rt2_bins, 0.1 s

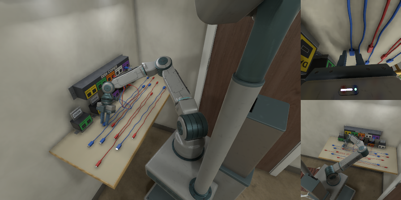R 549 170 15, -13 49 -86, -96 -27 -1, 26. Base. Camera -93 442 676, 52 -58 -62, -77 -64 -4

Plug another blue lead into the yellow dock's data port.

0 128 128 128 128 128 128 255 128 128 128
